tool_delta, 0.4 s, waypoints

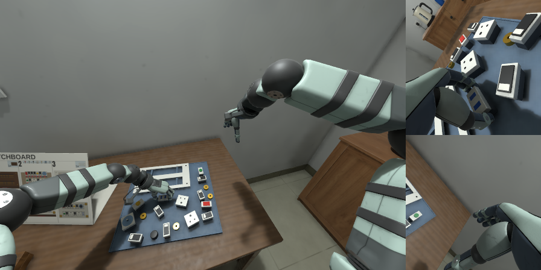R 107 286 413, 0 100 0, -26 0 97, 81, tips 13 -10 103, 18 89 104, 3 90 105, -11 90 102. L -179 598 332, 0 100 0, -99 0 -13, 43, tips 13 -11 105, 20 -66 106, 5 -66 106, -9 -34 56. Base. Camera 1413, 0 59 81, 100 0 0

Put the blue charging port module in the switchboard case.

R500500500500500500500 L500500500500500500482t501485498i499508499m500508498r500500497 B500500500
